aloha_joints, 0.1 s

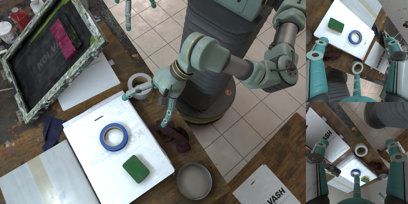R joints 119 44 -92 106 -109 127 110, 435 -218 358, 0 0 -100, 0 100 0, 142, tips 0 -82 147, 71 41 147, -71 41 147. L joints 94 20 -63 75 -140 104 -24, 679 69 358, 48 -28 -83, 59 -60 55, 142, tips 0 82 147, 71 -41 147, -71 -41 147. Torso joints 416. Camera 901 269 1029, -31 -26 -91, -64 77 0
[1.638, 0.356, -1.103, 1.305, -2.444, 1.821, -0.426, 1.00, 0.000, 0.082, 0.147, 0.071, -0.041, 0.147, -0.071, -0.041, 0.147, 2.084, 0.769, -1.605, 1.857, -1.907, 2.208, 1.917, 1.00, 0.000, -0.082, 0.147, 0.071, 0.041, 0.147, -0.071, 0.041, 0.147, 0.416]

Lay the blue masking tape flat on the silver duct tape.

[1.625, 0.253, -1.084, 1.219, -2.552, 1.708, -0.209, 1.00, 0.000, 0.082, 0.147, 0.071, -0.041, 0.147, -0.071, -0.041, 0.147, 2.131, 0.801, -1.595, 1.899, -1.884, 2.251, 1.913, 1.00, 0.000, -0.082, 0.147, 0.071, 0.041, 0.147, -0.071, 0.041, 0.147, 0.416]
